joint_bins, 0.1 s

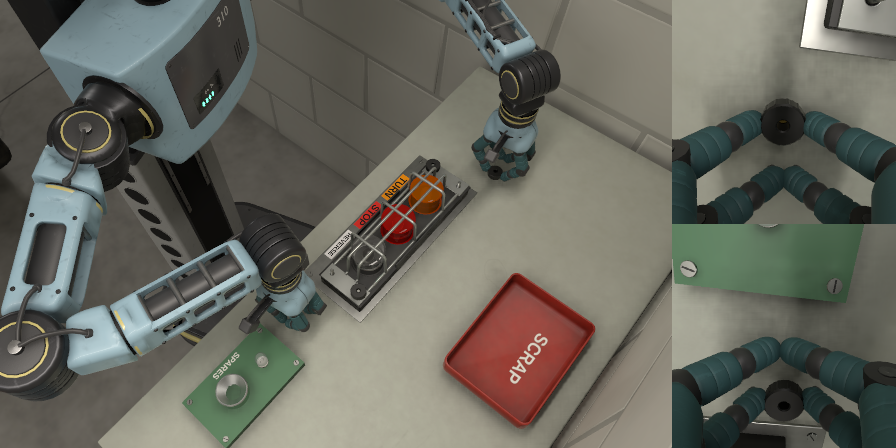R joints 71 76 -81 134 -101 86 69, 346 -254 32, 0 0 -100, -98 19 0, 0, tips 19 -9 128, 19 5 126, -19 18 131, -19 -18 131. L joints 86 26 -93 68 88 -84 31, 572 150 33, -1 0 -100, -98 19 1, 20, tips 19 17 130, 19 -19 131, -19 -6 128, -19 6 128. Torso joints 680. Base. Camera 596 -530 927, -24 44 -87, 91 40 -5

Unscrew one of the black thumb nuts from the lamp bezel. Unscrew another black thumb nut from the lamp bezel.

127 128 127 128 127 127 128 0 128 127 129 128 130 129 128 130 129 128 126 129 127 128 127 127 128 129 127 12 128 131 129 128 124 130 128 126 129 128 130 129 128 128 128 128
